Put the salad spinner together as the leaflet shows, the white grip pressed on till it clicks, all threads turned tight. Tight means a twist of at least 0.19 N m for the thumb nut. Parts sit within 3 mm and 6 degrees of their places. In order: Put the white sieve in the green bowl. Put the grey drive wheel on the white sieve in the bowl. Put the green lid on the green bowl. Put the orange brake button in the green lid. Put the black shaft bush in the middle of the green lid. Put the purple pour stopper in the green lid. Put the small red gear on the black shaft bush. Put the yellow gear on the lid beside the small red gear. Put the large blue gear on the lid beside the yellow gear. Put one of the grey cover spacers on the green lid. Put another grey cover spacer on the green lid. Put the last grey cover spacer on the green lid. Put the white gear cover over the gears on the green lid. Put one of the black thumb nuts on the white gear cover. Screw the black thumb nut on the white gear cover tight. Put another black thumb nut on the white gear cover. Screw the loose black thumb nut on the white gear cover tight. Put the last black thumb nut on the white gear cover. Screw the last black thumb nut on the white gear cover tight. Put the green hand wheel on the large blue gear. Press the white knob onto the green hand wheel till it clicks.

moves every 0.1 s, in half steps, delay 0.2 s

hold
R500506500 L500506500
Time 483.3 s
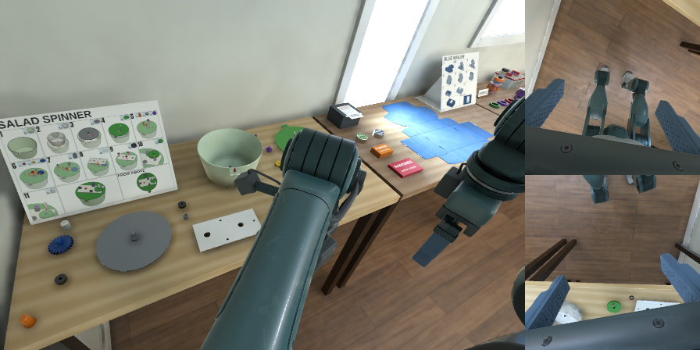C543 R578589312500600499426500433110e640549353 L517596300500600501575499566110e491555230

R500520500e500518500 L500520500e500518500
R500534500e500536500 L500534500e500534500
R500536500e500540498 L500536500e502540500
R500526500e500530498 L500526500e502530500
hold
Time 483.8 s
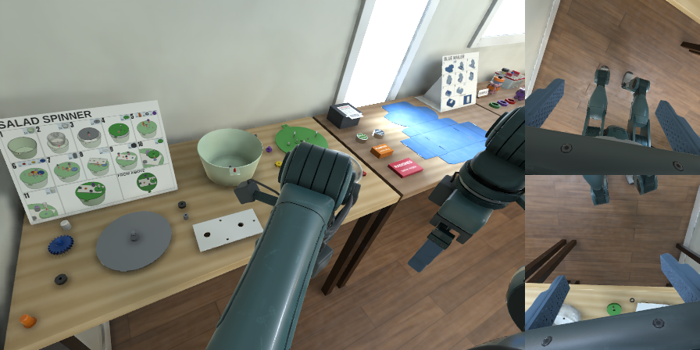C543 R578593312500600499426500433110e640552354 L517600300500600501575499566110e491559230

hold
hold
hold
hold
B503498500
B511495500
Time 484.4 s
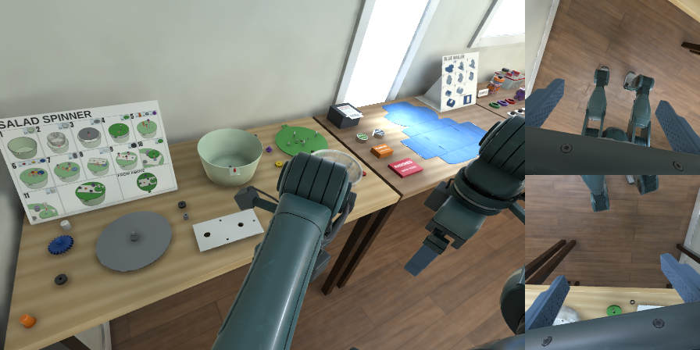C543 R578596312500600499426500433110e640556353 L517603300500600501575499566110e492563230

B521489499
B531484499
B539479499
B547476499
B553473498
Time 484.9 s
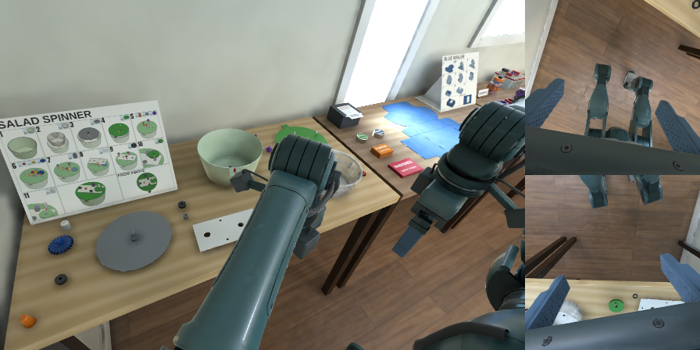C543 R575596323500600500426500433110e638556362 L514603311500600501575499566110e489563239

B557470498
B560468498
L500500502 B561468498
B562468498
B559470498
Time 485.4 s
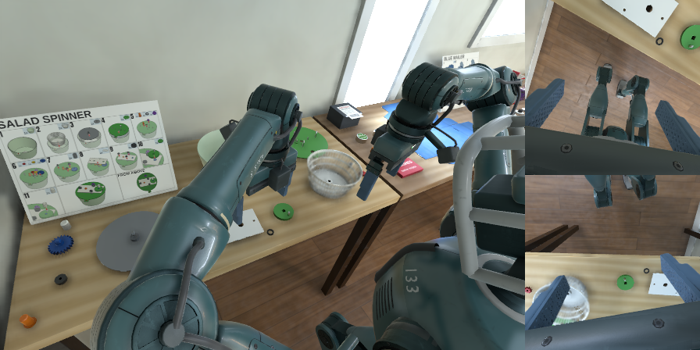C543 R569596351500600499425500434110e631556392 L508603340500600501575499566110e482563270

B555472498
B549475498
B542478499
B534482499
B525487499
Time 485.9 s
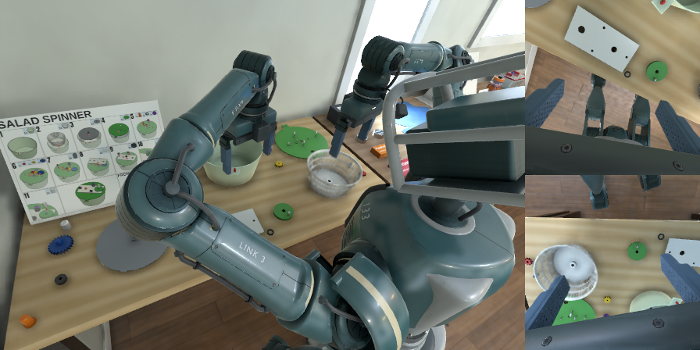C543 R561596385500600499425500434110e624556424 L500604373500600501576499565110e473563304

B515492500
B506497500
hold
hold
hold
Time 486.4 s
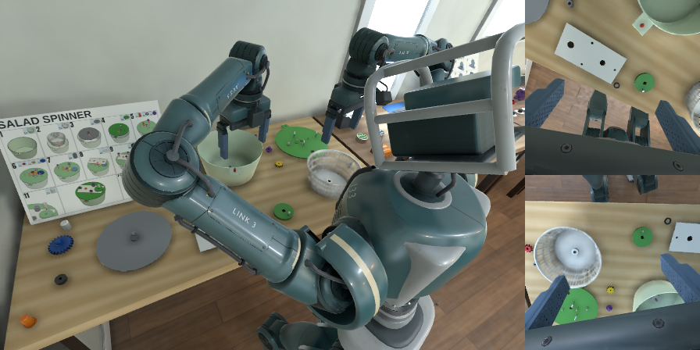C543 R558596398500600499425499434110e621556437 L497604387500600501576499565110e470563317

hold
R505514511498504499460
R512528522498508499460
R520550540495514497460
R526564553493520496460
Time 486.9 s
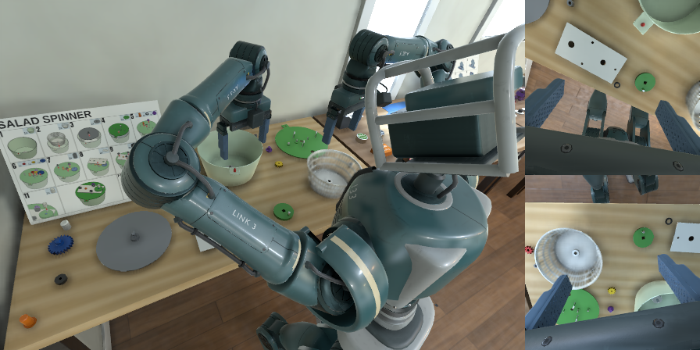C543 R559598398501600499423500436099e621557438 L497603386500600501576499565110e470563317

R531578565492524494460e550552529
R533582568492526494500
R533586568492526494500
R533586568491526496500
R533586568491524496500
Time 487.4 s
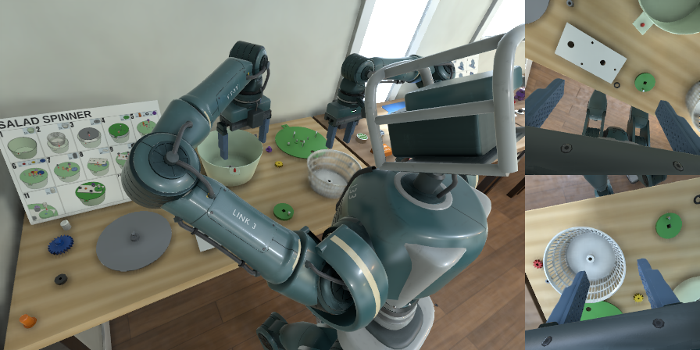C543 R566617414504600492412500452054e632569445 L497603386500600501576499565110e470563317

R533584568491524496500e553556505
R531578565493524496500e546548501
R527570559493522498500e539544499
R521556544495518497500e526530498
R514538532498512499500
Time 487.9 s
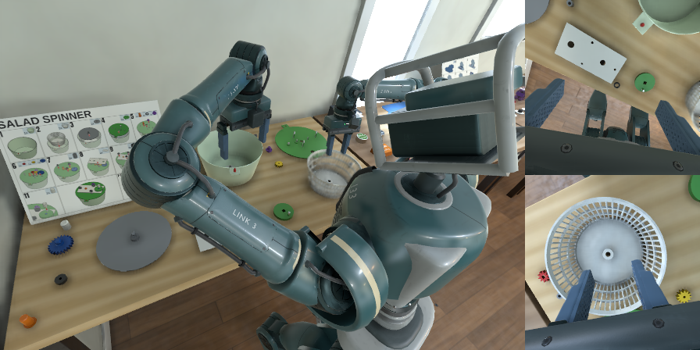C543 R573636430505598483404500470046e646585448 L497603386500600501576499565110e470563317

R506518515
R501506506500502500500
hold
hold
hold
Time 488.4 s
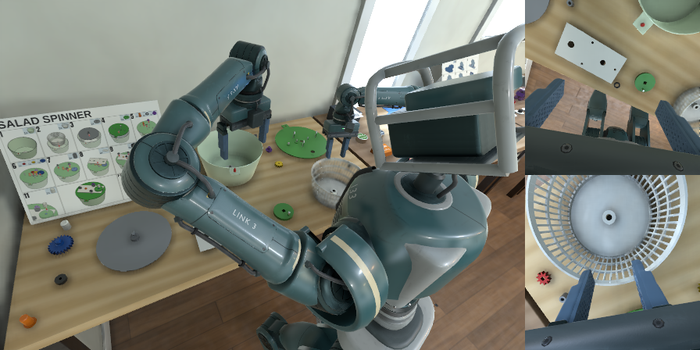C543 R577645437504598480402500480046e650590448 L497603386500600501576499565110e470563317

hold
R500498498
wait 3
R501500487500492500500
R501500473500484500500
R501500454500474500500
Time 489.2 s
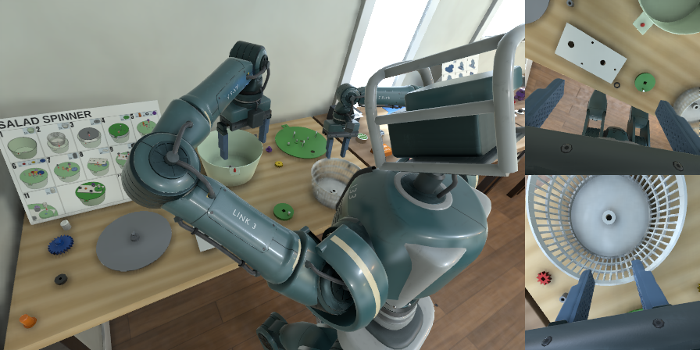C543 R576645437504598480402500480046e650590448 L497603386500600501576499565110e470563317

R501500446500470500500
R502502450500472500500
R503502464498480500500
R501500481498488500500
hold
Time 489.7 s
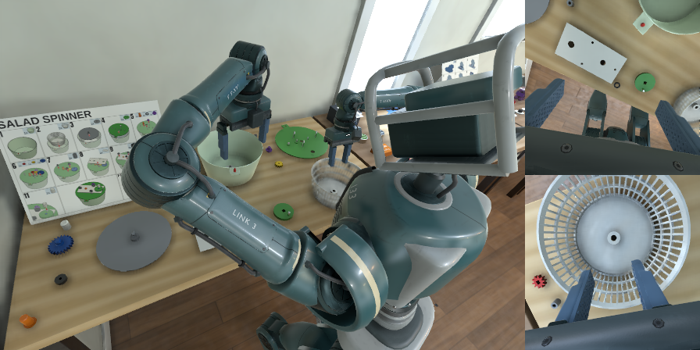C543 R577645426508598482409500460046e647589449 L497603386500600501576499565110e470563317

hold
R500500500
R500502498
R499514496
R499528494
R501548489
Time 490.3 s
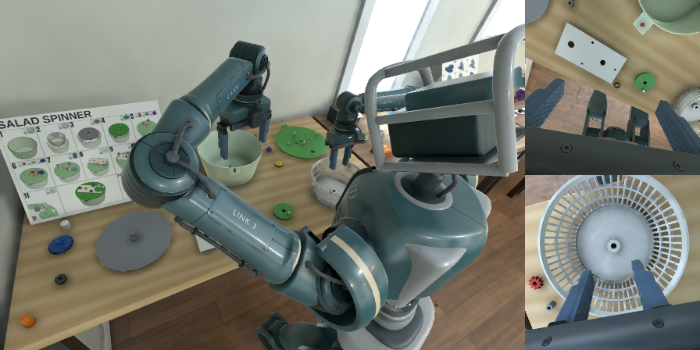C543 R577645424509598481411500455046e646589449 L497603386500600501576499565110e470563317

R505564486e495516505
R507574486e493518506
R507572486
R507564488
R506554490
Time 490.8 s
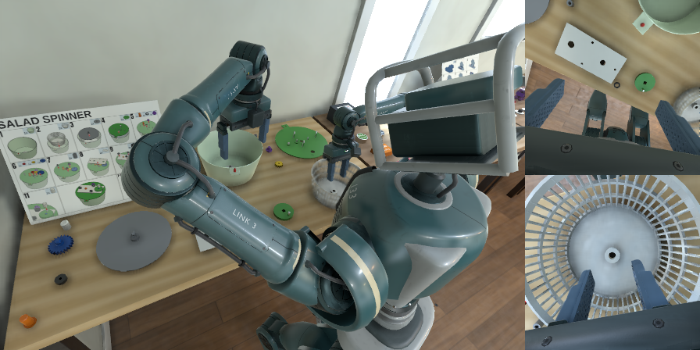C543 R578659421509598481411500455046e645592450 L497603386500600501576499565110e470562317

R504540493
R502528493
R501516496
hold
hold
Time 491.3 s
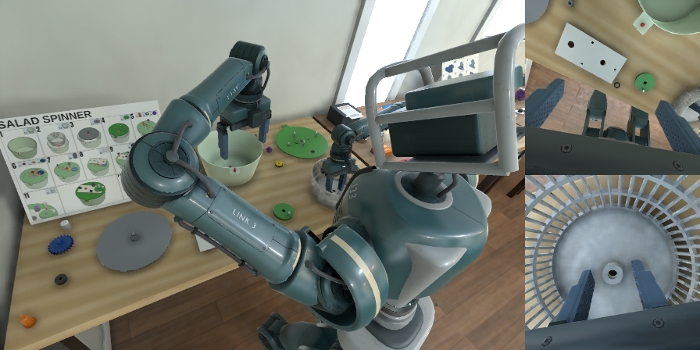C543 R579672418509598481411500455046e643597451 L497603386500600501576499565110e470562317

hold
R500498500500500500460
R500500500500500500460
R500500500500500500460
hold
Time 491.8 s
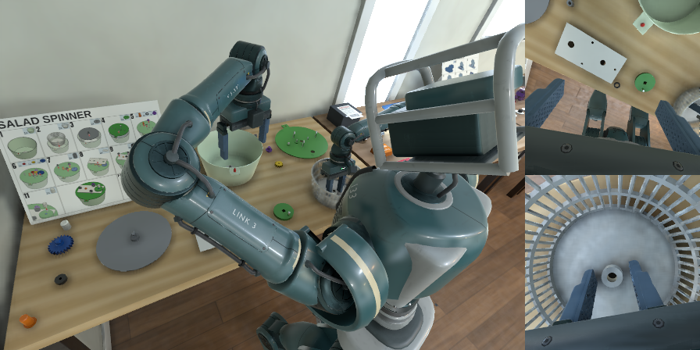C543 R579672418509598481411500455040e643598452 L497603386500600501576499565110e470562317

hold
hold
R499490502 L497504495
R498472507 L488510484
R492450510500502500500 L475522467
R483434513500506500500e497468495 L463532451
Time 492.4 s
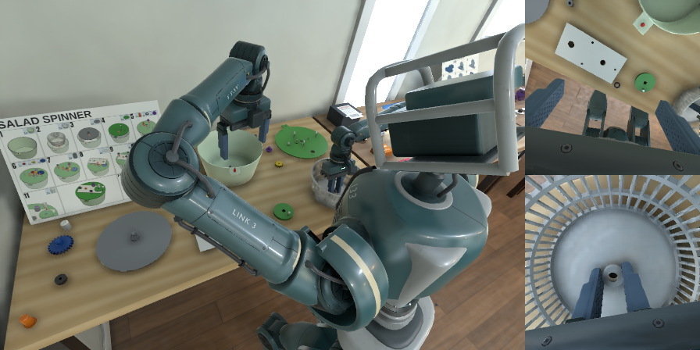C543 R579672418509598481411500455023e643597451 L497603386500600501576499565110e470563316

R462430514500520500500 L454542439498500500500
R442432515501544498500 L446548431
R426432516500562498500 L444550425e479544417
R414428519500568500500 L444550423e485548413
R408424519500570502500 L447548427e490550418
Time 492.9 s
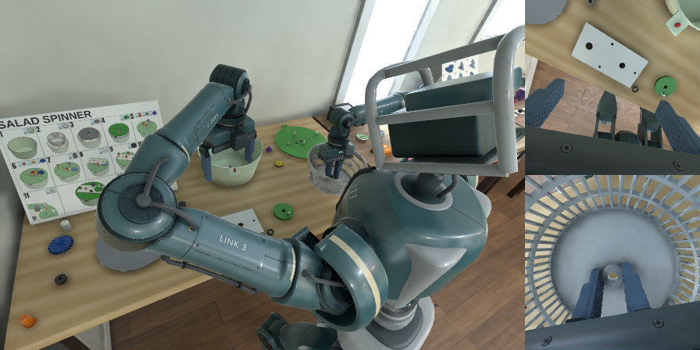C543 R572656421506598480405500470023e640590451 L487612373500600500576500565110e464571302

R406426519500572502500 L448546433498500499500e494552427
R408434521500572502500 L457536445e500542442
R409442523500570502500 L469526460e502530458
R408454521500570500500 L484516477
R407464523500572500500
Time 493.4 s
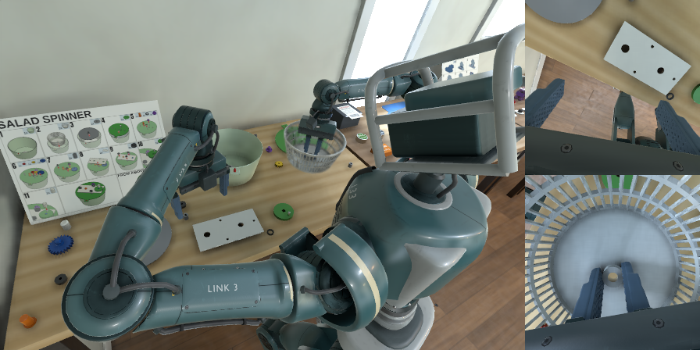C543 R548637426493598480406500533023e626579450 L473624355500600500576500565110e462584282

R405478524500572502500
R399488525500572502500e422472476 L500498500
R395500526502570501500
R391512527502570500500
R392526529500572500500
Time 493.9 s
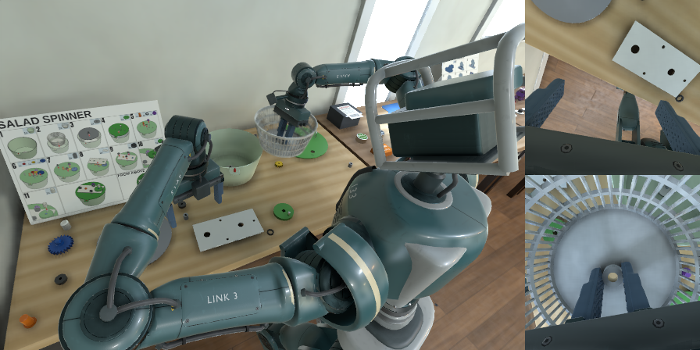C543 R523629432483598488445501583023e608571446 L471626352500600500576500565110e462586279

R394538529500572502500
R400542529502568501500
R407542525502562500500
R425534521502552500500
R448526515502538501500
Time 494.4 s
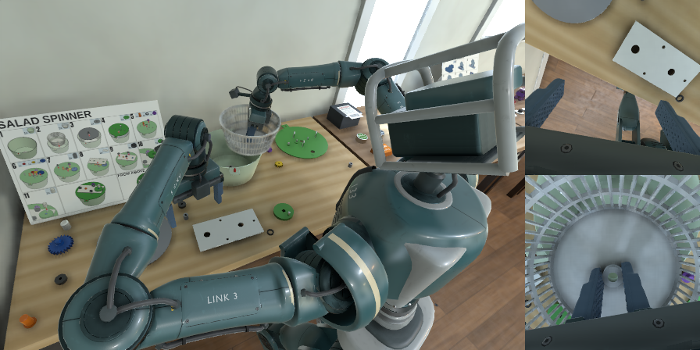C543 R495636439479598500505501600023e582573437 L471626352500600500576500565110e462586279

R471516509500522502500
R489508505
R499502502500502500500
hold
hold
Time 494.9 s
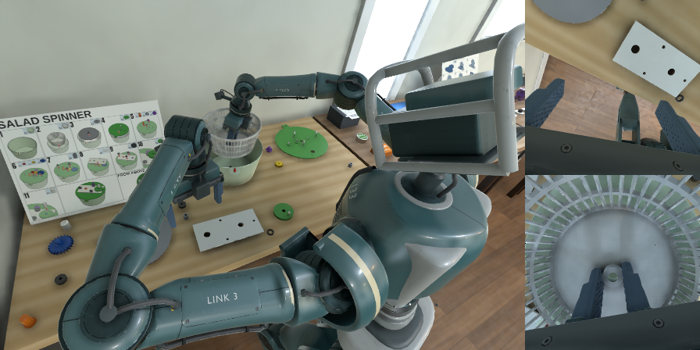C543 R483641442480598507534501594023e568580429 L471626352500600500576500565110e462586279

R498516500
R496536501
R496554499
R496562501
R498570499
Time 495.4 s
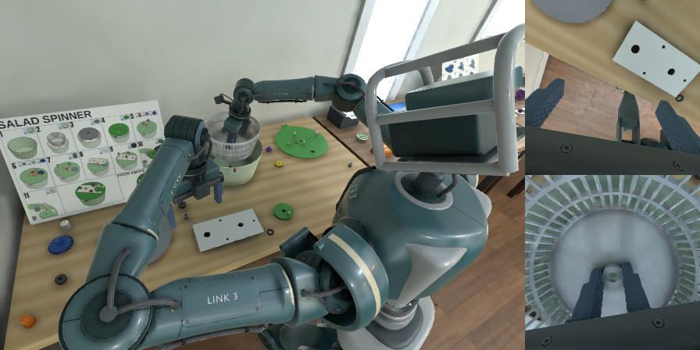C543 R482646442480598507534500594023e568582430 L471626352500600500576500565110e462586279

R498572500e490530500
R498558500
R500544500 L500500500
R500532500
R502528500
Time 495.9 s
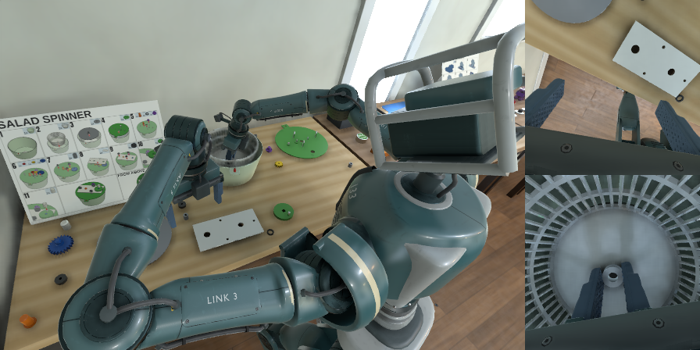C543 R482663442480598507534500594023e565589430 L471626352500600500576500565110e462586279

R500524500
R500522500
R500512500
hold
hold
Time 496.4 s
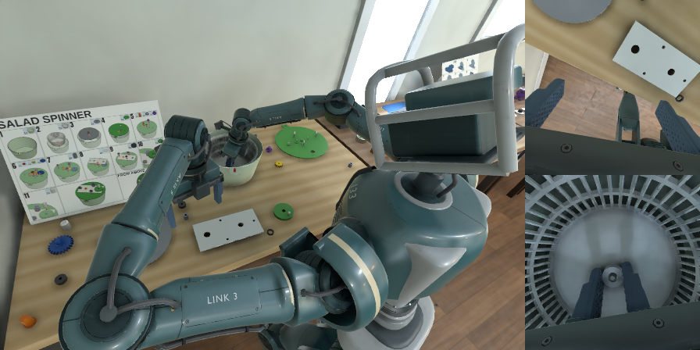C543 R482670442480598507534500594023e564594430 L471626352500600500576500565110e462586279

R500502500500500500510
hold
hold
hold
R500496500 L498502500500498500460
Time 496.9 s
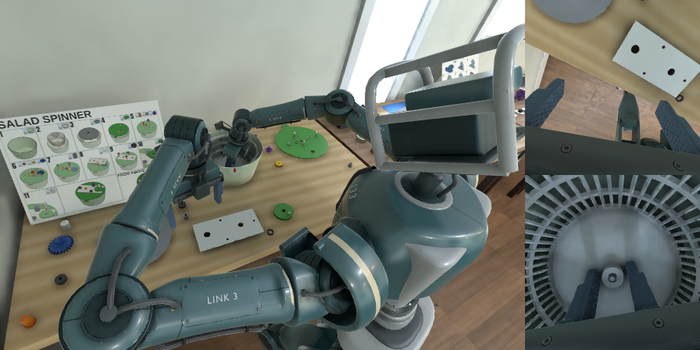C543 R482670442480598507534500594033e564594431 L471626352500600500576500565110e462586279

R500480500 L484510504502494501460
R500458500 L467522506503490503460
R500432500 L445538510505482505460
R500412500 L425552515506474509460
R500398500 L409562516509470510467
R502398500 L403564518509468510500
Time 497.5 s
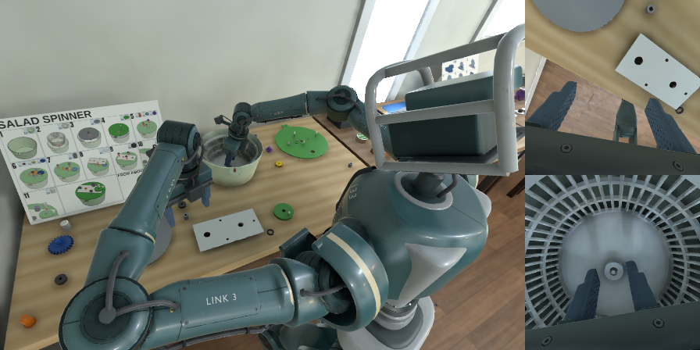C543 R482664442480598507534500594033e566589431 L467629353499600501572500569083e462588278

R516408500 L401566516507466511500e494512510
R539428501499500496500 L402566518505468513500e493506520
R575452504497500495500 L405562517505468513500
R604476505497500495500e592444539 L415556515505472513500
R623486506498500492500e606446537 L433542513505478511500
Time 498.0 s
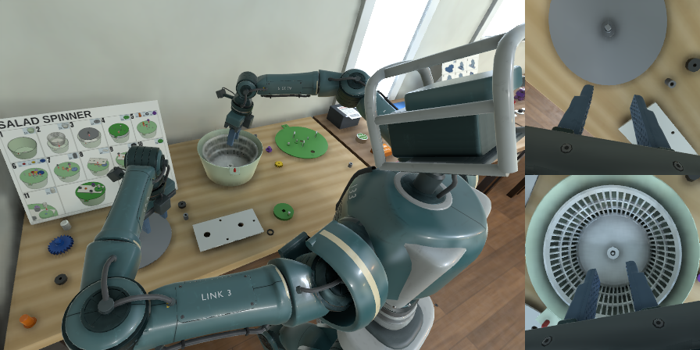C543 R484640442480598507534500594033e571577430 L442646357490599506550500587046e460592281

R627488503498500492500e607456531 L455528509504484507500
R627490503496500493500e608468527 L477514506
R625490504496500491500
R627488505496500491500
R627488503498500490500 L500500500
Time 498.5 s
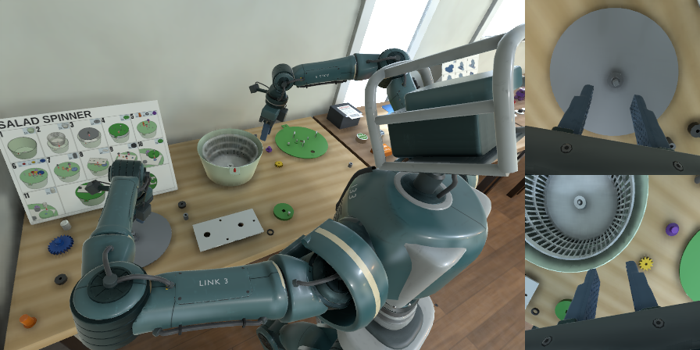C543 R516633444486599505534500594033e598564439 L425657361481598506531500595046e458594286

R627490503498500490500e615512515
R627490505498500490500e616524512
R627488505496500493500
R625488506496500493500e614544501
R621490505498500490500e606554496
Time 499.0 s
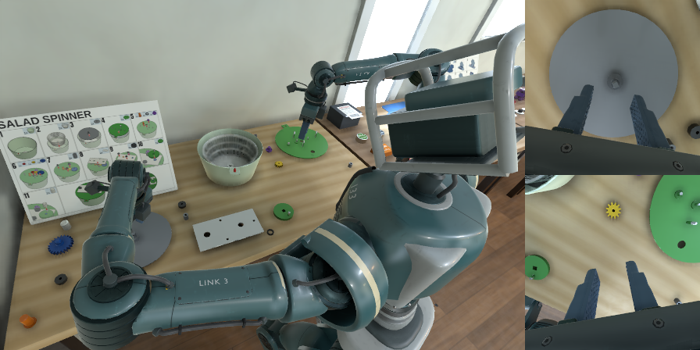C543 R545630445492600503534500594033e627565443 L425658361481598506531500595046e458594286

R611490505498500490500e594550489
R585492503e571538486
R560494501499500494500e549526488
R532500502
hold
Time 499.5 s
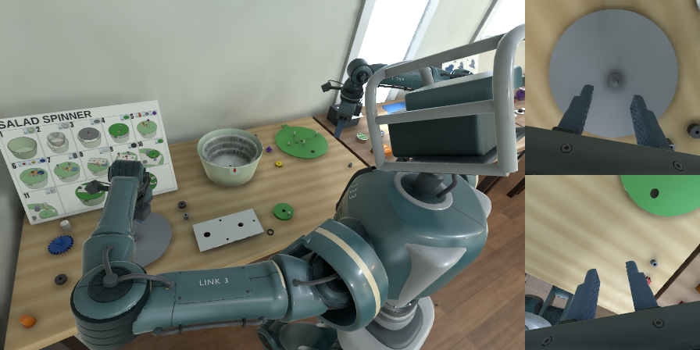C543 R577626446498600501534500594033e653576441 L425657361481598507532500595046e458594286

hold
R500500500
L500502500
L495514505
L490528511
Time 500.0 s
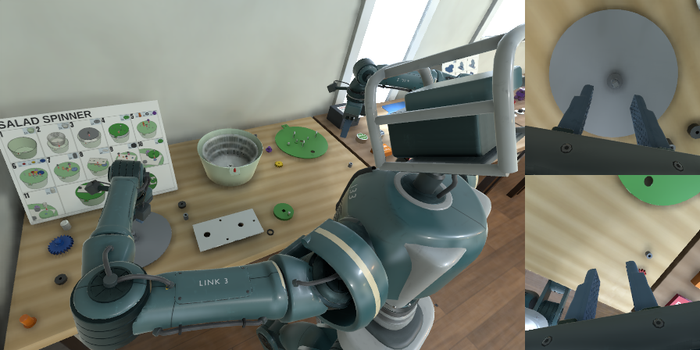C543 R581626447500600500534500594033e656578441 L425657361481598506531500595046e458594286

L488544509
L489552507500500502500
L490546502
L494534501
L496518501
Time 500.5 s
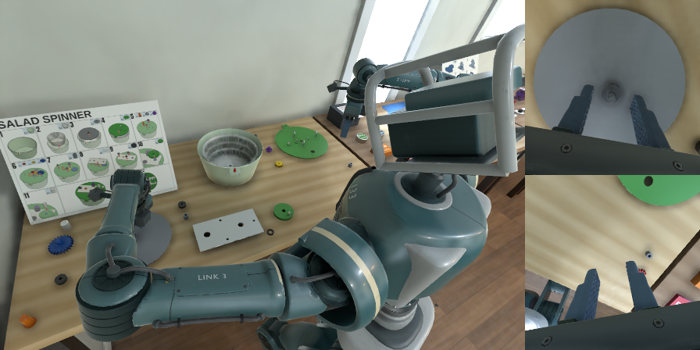C543 R581626447500600500534500594033e656578441 L422666363480598506531500595046e457597290

hold
hold
hold
L502500500500500500460
L500500500500500500460
L500500500500500500460
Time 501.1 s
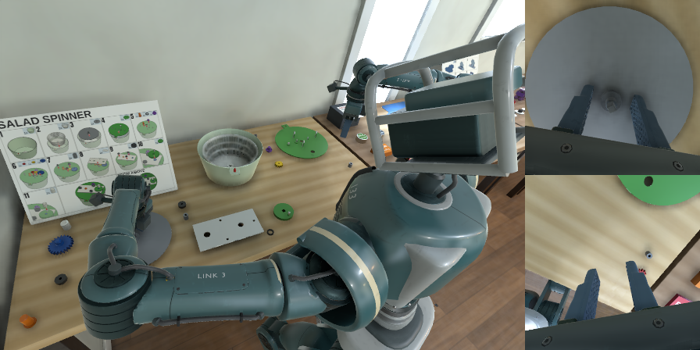C543 R581626447500600500534500594033e656578441 L421670363480598507531500595046e457598291

L500500500500500500466
hold
hold
L502490500
L506472499
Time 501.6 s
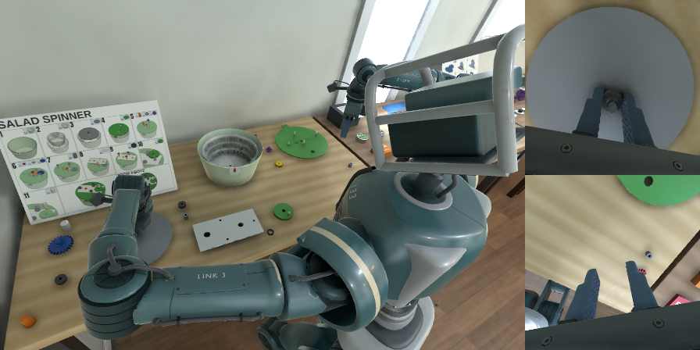C543 R581626447500600500534500594033e656578441 L421670363480598507531500595023e457598291

L514448505
L524430515
L538426538500502500500e501470520
R500500500 L551434566500504500500e499462548
L560440584500504500500
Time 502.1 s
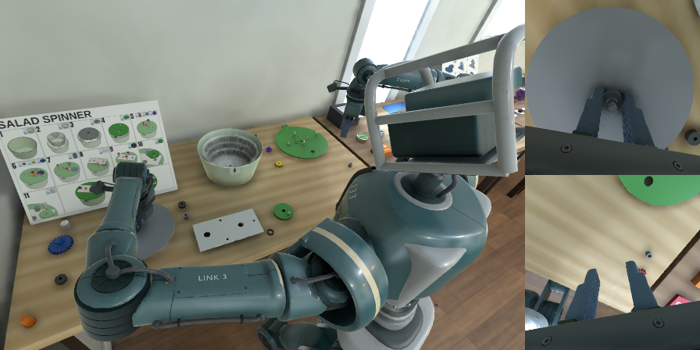C543 R581626447500600500534500594033e656578441 L425659365480598507531500595023e458595289

L563442589500504500500
L563442589500504500500
L563444589500506500500
L564448593e519468586
L567456595500504500500e526468588
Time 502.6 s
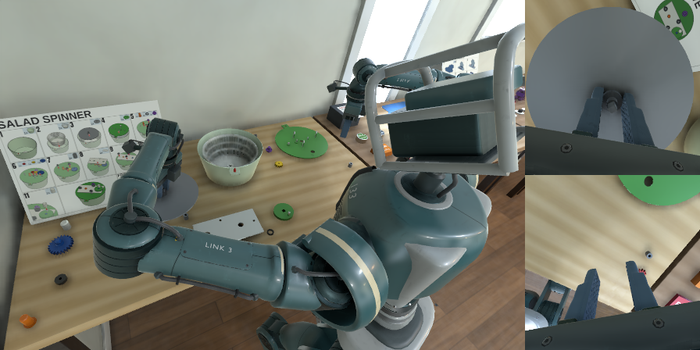C543 R581626447500600500534500594033e656578441 L441643386480598507535500594023e458586305

L569462596502506500500e531474593
L569470596502506500500e537482592
L570478598e544488594
L570484600500504502500
L572490599500506502500
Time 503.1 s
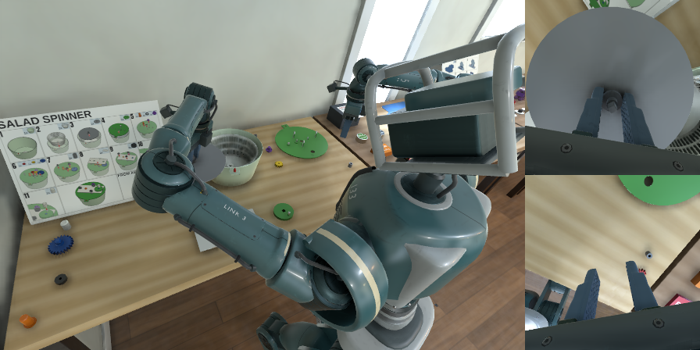C543 R581626447500600500534500594033e656578441 L457634409481598508539500592023e465579329

L572494599
L569504594502504500500
L560524584502504500500
L542542562502504501500
L522546532
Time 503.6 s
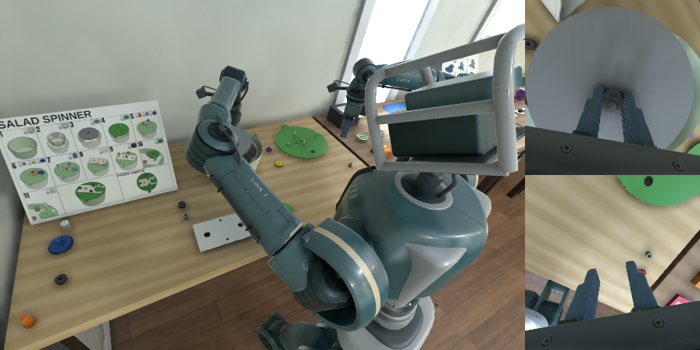C543 R581626447500600500534500594033e656578441 L478633437482598508543500590023e481581355

L506536509
hold
L498504500
hold
hold
